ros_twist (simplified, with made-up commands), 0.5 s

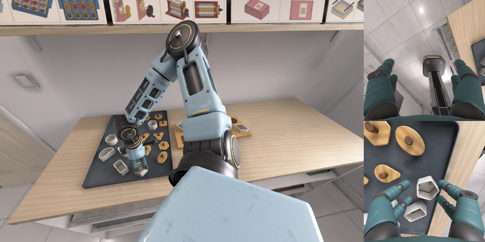R 351 -285 72, 0 -1 -100, -62 79 0, 52, tips 19 -34 131, 19 34 131, -19 34 131, -19 -34 131. L 545 191 311, 0 0 -100, 0 -100 0, 112, tips 19 66 131, 19 -66 131, -19 -66 131, -19 66 131. Base. Head -70 42. Camera 83 -79 579, 25 -70 -67, -94 -34 0

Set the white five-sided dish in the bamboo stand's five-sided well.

right_twist: {linear: {x: 0.001, y: 0.004, z: -0.002}, angular: {x: 0.00, y: 0.01, z: 0.01}}
right_gripper: {position: 0.052}
right_thumb: {thumb_x: 0.000, thumb_y: 0.000, thumb_z: 0.000}
right_index: {index_x: 0.000, index_y: 0.000, index_z: 0.000}
right_middle: {middle_x: 0.000, middle_y: 0.000, middle_z: 0.000}
right_ring: {ring_x: 0.000, ring_y: 0.000, ring_z: 0.000}
left_twist: {linear: {x: -0.001, y: 0.000, z: 0.000}, angular: {x: 0.00, y: 0.00, z: 0.00}}
left_gripper: {position: 0.112}
left_thumb: {thumb_x: 0.000, thumb_y: 0.000, thumb_z: 0.000}
left_index: {index_x: 0.000, index_y: 0.000, index_z: 0.000}
left_middle: {middle_x: 0.000, middle_y: 0.000, middle_z: 0.000}
left_ring: {ring_x: 0.000, ring_y: 0.000, ring_z: 0.000}
cmd_vel: {linear: {x: 0.000, y: 0.000}, angular: {z: 0.000}}
head: {pan: 0.00, tilt: 0.00}
